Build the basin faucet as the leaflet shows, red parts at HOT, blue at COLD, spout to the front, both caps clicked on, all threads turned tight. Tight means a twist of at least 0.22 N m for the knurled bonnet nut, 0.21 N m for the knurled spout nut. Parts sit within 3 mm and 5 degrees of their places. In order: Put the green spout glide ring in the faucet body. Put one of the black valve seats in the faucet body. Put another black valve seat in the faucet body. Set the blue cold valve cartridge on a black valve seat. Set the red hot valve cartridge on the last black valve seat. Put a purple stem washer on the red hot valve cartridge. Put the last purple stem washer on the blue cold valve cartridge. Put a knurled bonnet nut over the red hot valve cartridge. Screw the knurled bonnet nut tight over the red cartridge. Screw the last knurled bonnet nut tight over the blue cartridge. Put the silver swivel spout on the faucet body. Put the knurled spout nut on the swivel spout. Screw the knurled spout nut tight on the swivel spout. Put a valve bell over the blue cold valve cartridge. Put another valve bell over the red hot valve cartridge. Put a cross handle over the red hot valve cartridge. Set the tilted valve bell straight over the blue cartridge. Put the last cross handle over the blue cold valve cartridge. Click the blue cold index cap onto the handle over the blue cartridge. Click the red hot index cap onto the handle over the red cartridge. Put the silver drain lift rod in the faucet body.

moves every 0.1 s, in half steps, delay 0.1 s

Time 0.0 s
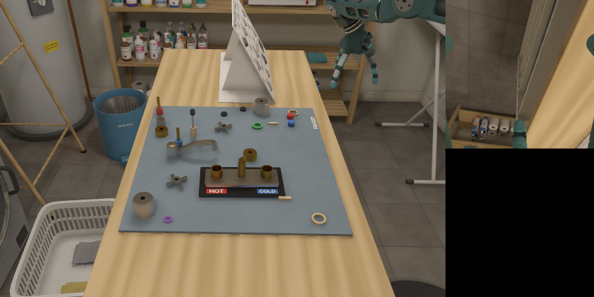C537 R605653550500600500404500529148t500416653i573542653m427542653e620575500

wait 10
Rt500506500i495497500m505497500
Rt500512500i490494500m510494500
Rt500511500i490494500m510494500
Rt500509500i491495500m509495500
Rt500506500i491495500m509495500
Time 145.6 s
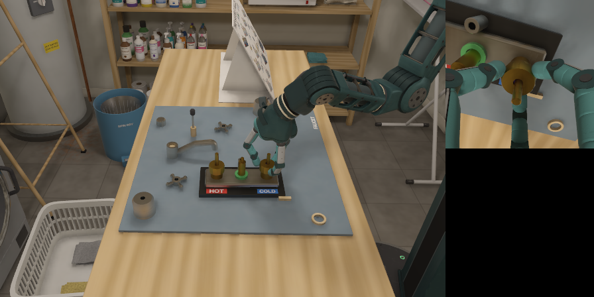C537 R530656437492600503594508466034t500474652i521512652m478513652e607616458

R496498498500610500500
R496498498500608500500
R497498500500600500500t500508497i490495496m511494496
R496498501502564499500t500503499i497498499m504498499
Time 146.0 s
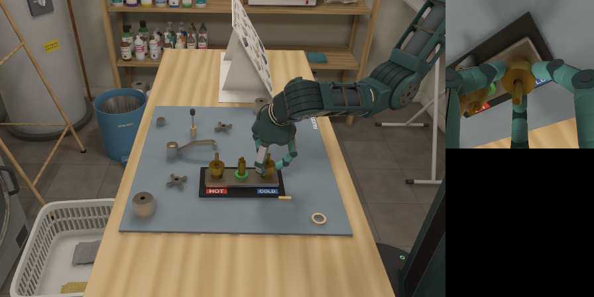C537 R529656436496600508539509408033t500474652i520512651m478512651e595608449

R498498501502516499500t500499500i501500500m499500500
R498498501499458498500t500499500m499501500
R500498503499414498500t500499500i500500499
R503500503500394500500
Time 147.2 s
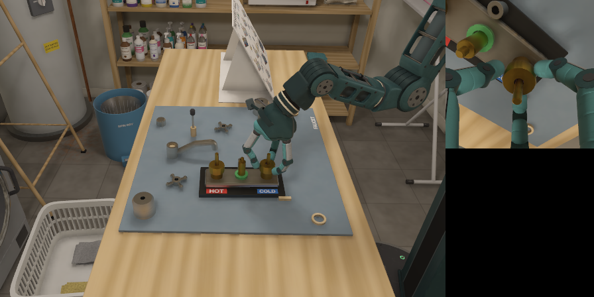C537 R529656437491600499598509517039t500472652i524514652m476514652e611618463

R502502499502586499500t500513496i485491494m515492493
R499500498500604500500t500512496i486492494m515491493
R499500498500608500500
R499500498500610500500
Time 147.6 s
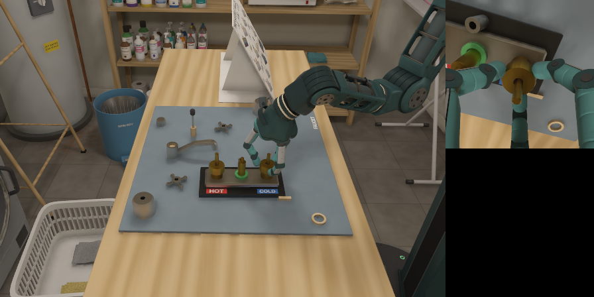C537 R530656437493600504590508457033t500474652i521512651m478513652e605615456

R497500500501608502500
R497500500501608502500
R497500500500602500500
R498500501502562499500
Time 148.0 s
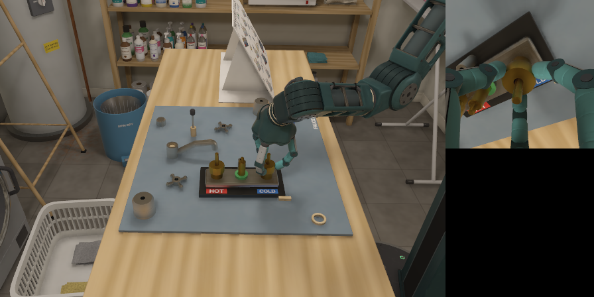C537 R529656436496600508539509408033t500474652i521512651m478513652e595608449

R498498501502522499500
hold
Rt500509497i490494496m512493495
Rt500507497i491495496m509494496
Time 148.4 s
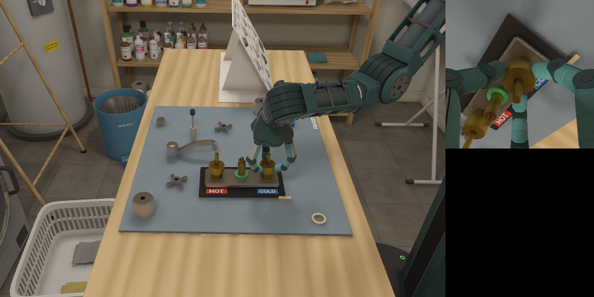C537 R529656436499600510511510401033t500474652i521512651m478512652e589603446

Rt500503499i497498499m503498499
R498500501498492501500t500499500i501500500m499500500
R500500503498454501500t500499500
R501500502499414498500t500499500m499501500
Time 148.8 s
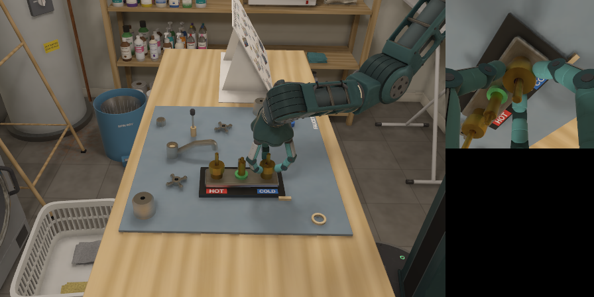C537 R529656436499600509514509401035t500474652i522513652m478513652e590603446

R501500502500396500500i499500500
R501500502500392500500
R503500503500392500500i499499499
R501502502500392500500
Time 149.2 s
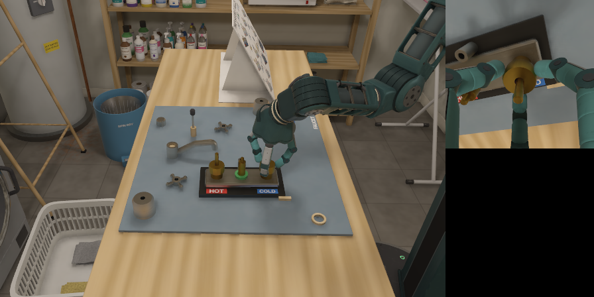C537 R529656436494600506576508435038t500472652i523514652m477514652e602613453

R500502503500392500500
R500500503498398501500t500499500i502501501m502499500
R498498501498438501500t500501500i499500500
R500500500500486500500t500506498i493496498m509495497
